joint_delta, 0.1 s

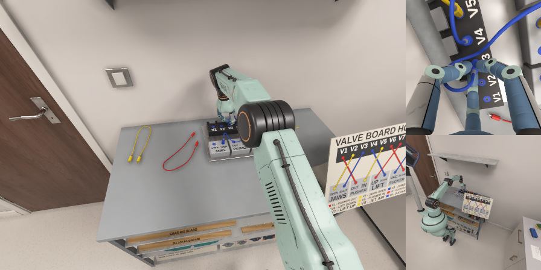R joints -6 57 42 -16 73 -124, 673 4 937, 3 -25 -97, -70 69 -20, 7, tips 0 -11 145, 11 6 145, -10 4 145. Torso joints 274. Base. Camera 51 202 1523, 67 -7 -73, -10 -99 0

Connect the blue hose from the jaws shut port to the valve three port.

R500510497500494501508t500520487i474485480m526487480
